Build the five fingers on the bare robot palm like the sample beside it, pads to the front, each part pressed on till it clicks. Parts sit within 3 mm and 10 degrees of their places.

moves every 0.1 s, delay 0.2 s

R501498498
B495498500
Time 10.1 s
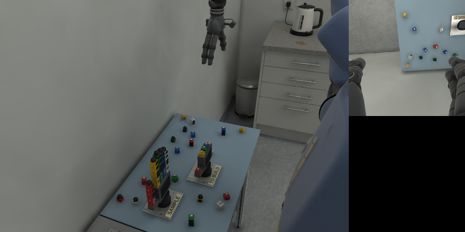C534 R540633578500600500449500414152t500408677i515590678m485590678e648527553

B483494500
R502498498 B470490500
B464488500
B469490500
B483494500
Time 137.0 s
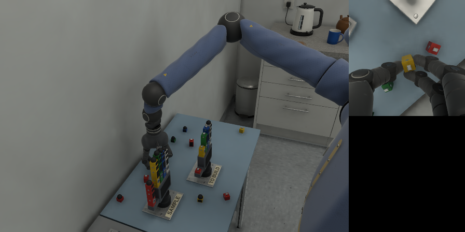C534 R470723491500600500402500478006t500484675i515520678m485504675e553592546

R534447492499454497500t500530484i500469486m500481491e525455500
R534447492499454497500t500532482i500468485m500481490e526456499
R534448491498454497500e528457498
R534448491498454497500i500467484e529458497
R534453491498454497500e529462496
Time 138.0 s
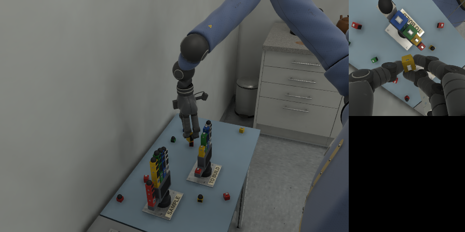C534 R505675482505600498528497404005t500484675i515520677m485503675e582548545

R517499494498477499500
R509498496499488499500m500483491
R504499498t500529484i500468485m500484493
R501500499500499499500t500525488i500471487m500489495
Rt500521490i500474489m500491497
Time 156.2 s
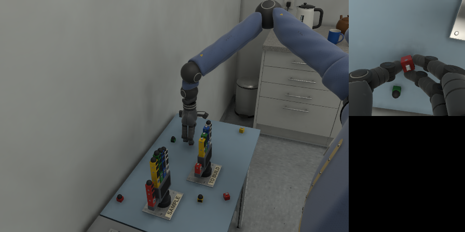C534 R508724535500600500471500404008t500481675i515518678m485505676e596589575

R482448447499475498500t500527486i500474488m500484492e474466470
R487447447499475498500t500530484i500471486m500482490e478466470
R495448448498476498500t500531483i500469486m500481490e485467472
R504448449498476498500t500532483i500468485m500481490e492467474
R513448449498476498500e498467477
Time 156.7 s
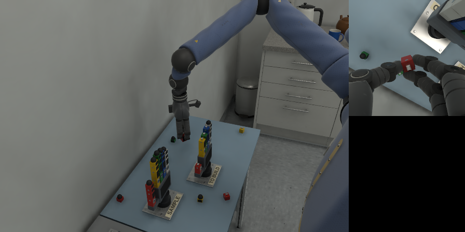C534 R498698510503600500513499401006t500483675i515519677m485503675e584570561

R520451449498476498500e502468479
R524463450498476498500e502474482
R526478452497477498500e499483485
R521502459497480497500
R514522469498485498500
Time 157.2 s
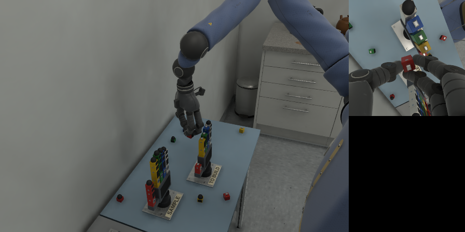C534 R507672481506600499559496419005t500483675i515519677m485503675e583552548

R507536481498491499500i500467484m500483491
R503537491499496500500
R502527497e488517503
R501514498e494509502
R501504498e498505502
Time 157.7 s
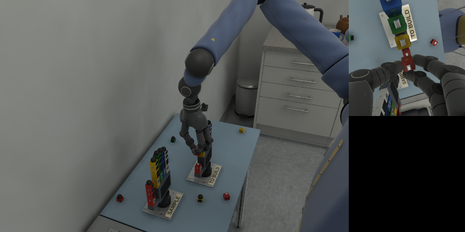C534 R511684469508600498573493432005t500483675i515519677m485503675e574556545

R501501498e500504502
Re501502502
hold
hold
Ri500466483m500484492
R501502499500501500500
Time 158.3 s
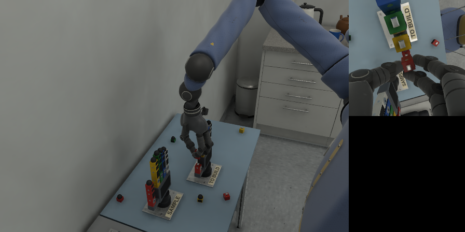C534 R512688469508600498573493432005t500483675i515519677m485503675e573558545

R501513499
R501522499
R500518498
R500508498
R501504498
